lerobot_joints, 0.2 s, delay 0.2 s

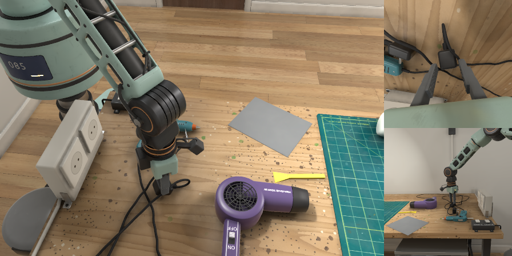R joints -41 67 13 68 -21 49 -59, 492 495 43, 3 -6 -100, 87 50 -1, 41. Torso joints 166. Camera 845 628 629, -67 -11 -74, -14 99 -2
{"j1.pos": -41.2, "j2.pos": 67.2, "j3.pos": 12.9, "j4.pos": 68.0, "j5.pos": -20.8, "j6.pos": 48.6, "j7.pos": -59.3, "grip.pos": 51, "t1.pos": 166.4}

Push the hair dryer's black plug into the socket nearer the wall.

{"j1.pos": -41.4, "j2.pos": 69.3, "j3.pos": 12.5, "j4.pos": 67.3, "j5.pos": -21.2, "j6.pos": 47.0, "j7.pos": -58.9, "grip.pos": 51, "t1.pos": 166.3}
